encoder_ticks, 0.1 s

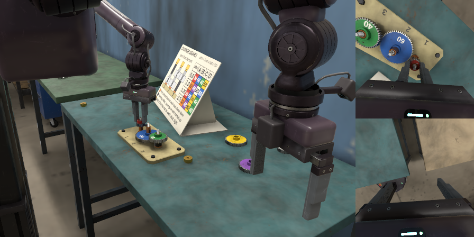R joints 9 112 -26 121 -66 10 117, 330 -438 1090, 0 0 -100, 0 -100 0, 110. L joints 79 69 -116 121 -60 -21 -4, 318 276 931, 0 0 -100, -63 78 0, 24. Torso joints 882. Base. Camera 32 -748 1362, 36 85 -38, 92 -39 0
2152,3317,1756,3429,1301,2165,3379,110,2949,2835,732,3426,1368,1808,2002,24,882,0,0,2048

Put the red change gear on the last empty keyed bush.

2152,3317,1756,3428,1301,2165,3379,110,2924,2818,725,3401,1399,1798,1987,0,882,0,0,2048
